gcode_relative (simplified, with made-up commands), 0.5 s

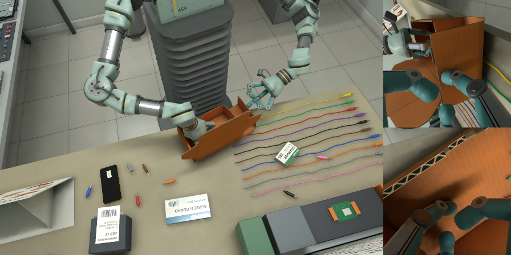R 484 -132 13, 2 29 -96, 81 55 19, 13, tips 0 6 144, 16 9 108, -17 9 108. L 463 84 95, 9 -88 -47, -43 39 -81, 9, tips 0 0 146, 17 -10 108, -16 -9 108. Base. Camera 926 -298 944, -47 13 -87, 38 92 -7

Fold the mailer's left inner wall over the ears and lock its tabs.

T1 G91 G1 X0.0 Y0.0 Z0.0 A0.0 B0.0 C0.0 S28.0
T1 M100 (thumb) 0.0 -2.2 -0.2
T2 G91 G1 X3.9 Y-30.8 Z5.2 A-5.0 B18.3 C7.6 S10.7
T2 M100 (thumb) 0.0 1.4 0.9
